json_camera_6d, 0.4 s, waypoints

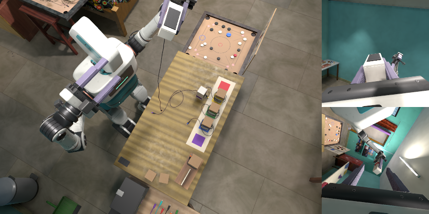R -169 -121 730, 64 -74 21, -28 -47 -84, 84. L 26 -264 711, -26 92 -29, -93 -32 -19, 49. Base. Camera 1416, -7 -32 -95
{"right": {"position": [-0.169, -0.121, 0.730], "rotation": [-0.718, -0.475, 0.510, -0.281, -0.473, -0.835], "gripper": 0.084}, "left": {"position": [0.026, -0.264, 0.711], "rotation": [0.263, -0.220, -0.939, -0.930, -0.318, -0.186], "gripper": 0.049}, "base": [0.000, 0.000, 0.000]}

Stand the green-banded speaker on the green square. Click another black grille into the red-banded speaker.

{"right": {"position": [-0.170, -0.122, 0.731], "rotation": [-0.676, -0.413, 0.611, -0.371, -0.526, -0.766], "gripper": 0.084}, "left": {"position": [0.027, -0.266, 0.706], "rotation": [0.264, -0.227, -0.937, -0.933, -0.306, -0.189], "gripper": 0.039}, "base": [0.000, 0.000, 0.000]}
